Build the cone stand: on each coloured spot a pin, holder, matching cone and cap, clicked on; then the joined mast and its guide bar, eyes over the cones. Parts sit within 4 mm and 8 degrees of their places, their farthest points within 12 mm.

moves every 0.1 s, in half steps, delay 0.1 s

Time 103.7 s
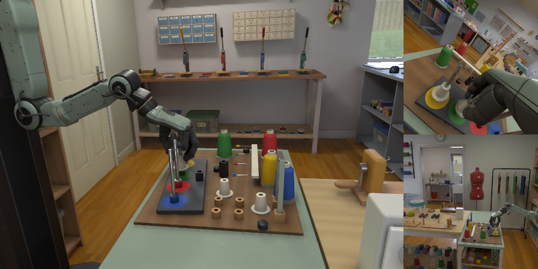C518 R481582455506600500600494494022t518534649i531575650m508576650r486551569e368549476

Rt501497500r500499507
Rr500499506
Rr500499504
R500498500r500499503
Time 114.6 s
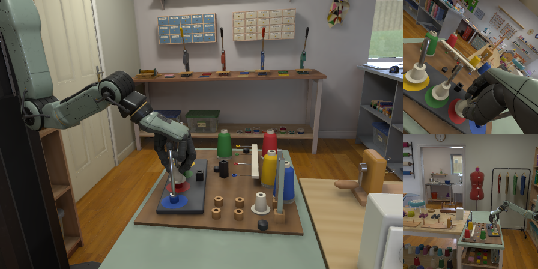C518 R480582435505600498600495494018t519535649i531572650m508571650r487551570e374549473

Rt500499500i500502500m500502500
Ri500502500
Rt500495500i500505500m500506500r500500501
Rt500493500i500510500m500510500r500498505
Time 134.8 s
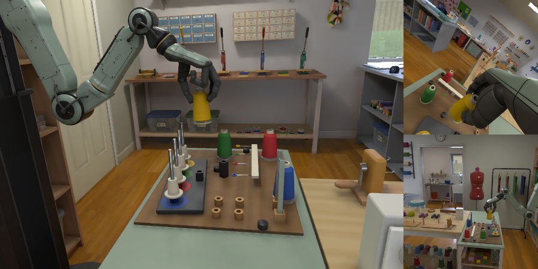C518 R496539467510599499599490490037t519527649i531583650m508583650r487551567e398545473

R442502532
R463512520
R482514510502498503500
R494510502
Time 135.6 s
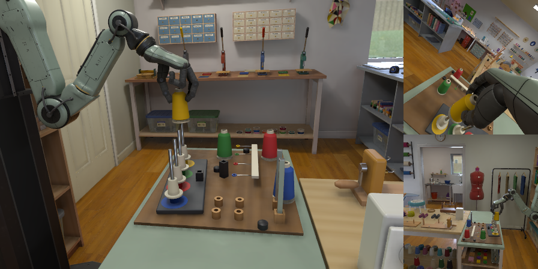C518 R482541475509600500599491494037t519527649i531583650m508583650r487551567e386548475

hold
R500500500
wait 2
R499514503
R501532504
R501552502
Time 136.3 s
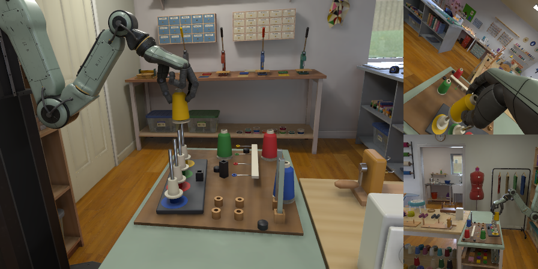C518 R481542475509600500599491494037t519527649i531583650m508583650r487551567e385548475

R500568500
R500578500
R498580501
R498570501
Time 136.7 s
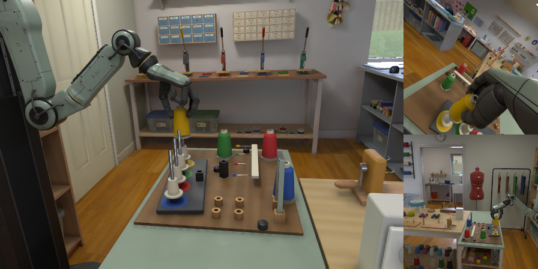C518 R482556475508600500600492494037t519527649i531583650m508583650r487551567e375549475

R500554500
R500540500
R500532500
R500520500
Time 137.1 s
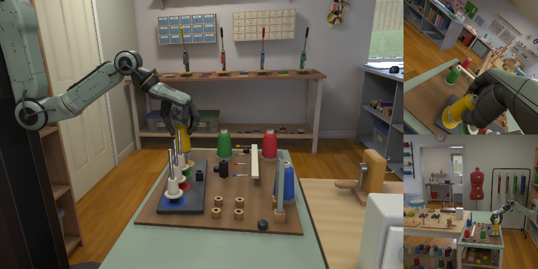C518 R482569475508600500599492494037t519527649i531583650m508583650r487551567e368549476

R500512500
hold
hold
hold
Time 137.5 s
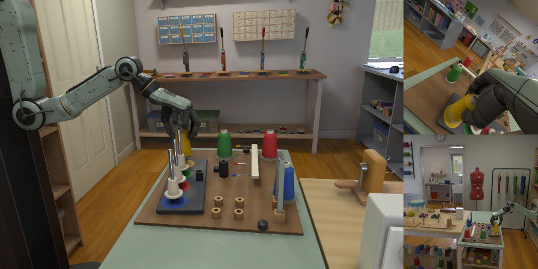C518 R482572475509600500599491494037t519527649i531583650m508583650r487551567e366549476

hold
Rt500506499i500497499m500497499
Rt500501500i500499500m500499500
Rt500499500i500501500m500501500
hold
Rt500499500i500501500m500501500
Rt500499500i500502500m500502500
Rt500495500i500506500m500506500r500500501
Rt500493500i500509500m500509500r500498506
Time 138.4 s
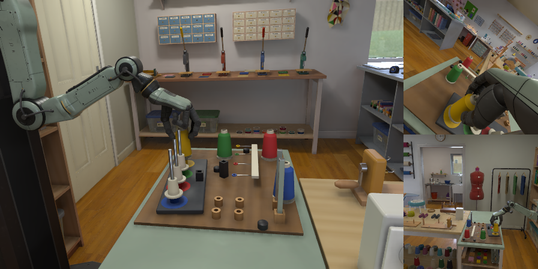C518 R482572475509600500599491494042t519525649i531586650m508586650r487551567e366549476

Rt500495500i500506500m500507500r500499506
Rm500503500r500499506
Rr500499506
Rr500499506
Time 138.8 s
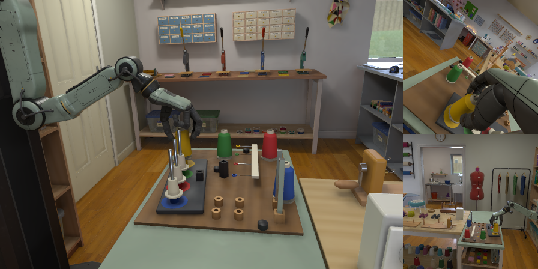C518 R482572475509600500599491494055t519519649i531593650m508593650r487550574e366549476

R500492500r500499504
R500476500
R504452502
R508428504r500500501
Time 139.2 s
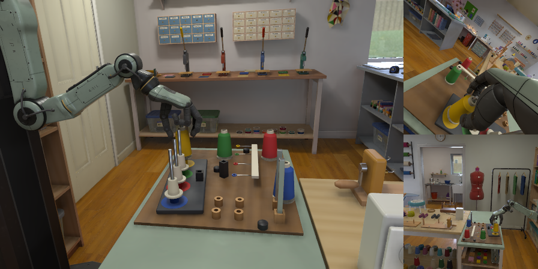C518 R482568475509600500599491494055t519519649i531593650m508593650r487549579e367549476

R526424514
R553438527
R572468538
R584504544
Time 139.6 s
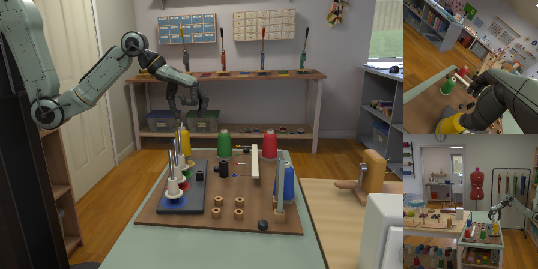C518 R490554480509600500599491494055t519519649i531593650m508593650r487549580e381548475

R585528546
R583540543
R576542540
R568540536
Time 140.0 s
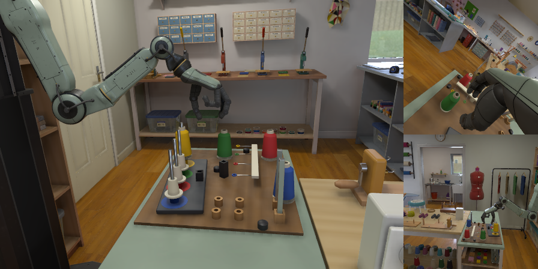C518 R508560490508600499600492494055t519519649i531593650m508593650r487549580e396545478

R550534526
R527532515
R512526506
R503514501
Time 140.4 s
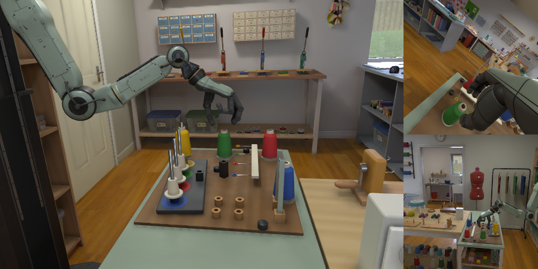C518 R517568495508600499600492494055t519519649i531593650m508593650r487549580e403543480

R500506500
hold
R500502500
hold
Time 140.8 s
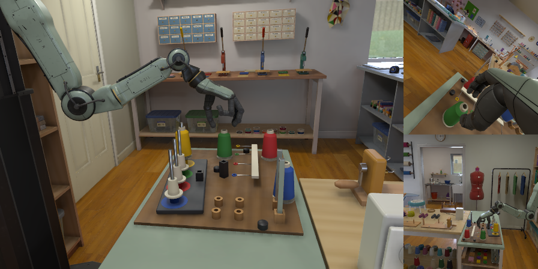C518 R517569495509600500599491494055t519519649i531593650m508593650r487549580e402544480

hold
R499512498
R499528498
R500540500
R500544500
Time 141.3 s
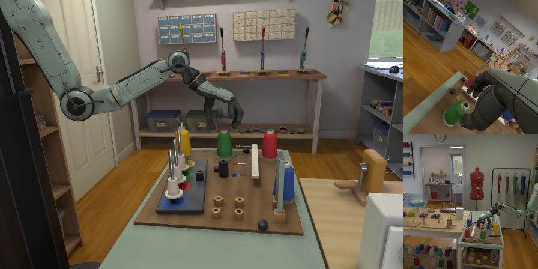C518 R517572495509600500599491494055t519519649i531593650m508593650r487549580e401544480

R500542500499500498500
R500534500
R500522500
R500514500
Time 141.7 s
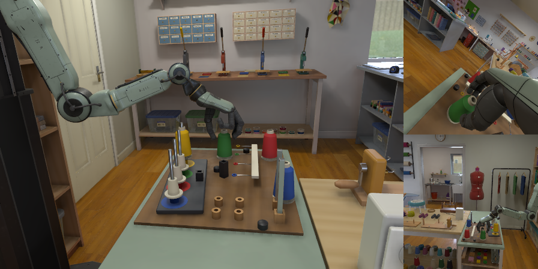C518 R517581495509600499599491494055t519519649i531593650m508593650r487549580e399545480

hold
hold
hold
Rt501504500i500495500m500496500
Rt501506500i500494500m500495500
